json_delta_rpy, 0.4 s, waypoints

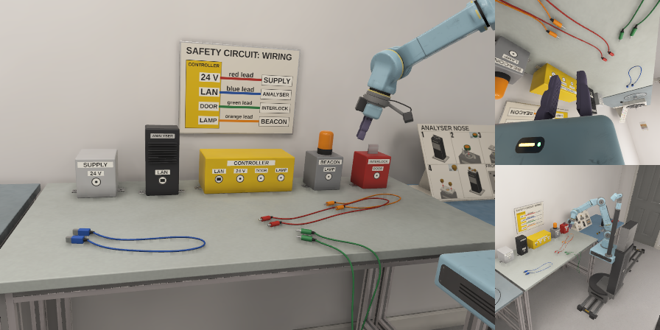R 460 273 1061, 10 24 -97, -90 43 1, 26. Base. Camera -461 850 1230, 93 -26 -25, -26 -96 6

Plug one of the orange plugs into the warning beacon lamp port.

{"arm": {"position": {"x": 52.3, "y": 5.8, "z": -84.7}, "rotation": {"roll": 5.8, "pitch": -2.9, "yaw": 24.5}}}
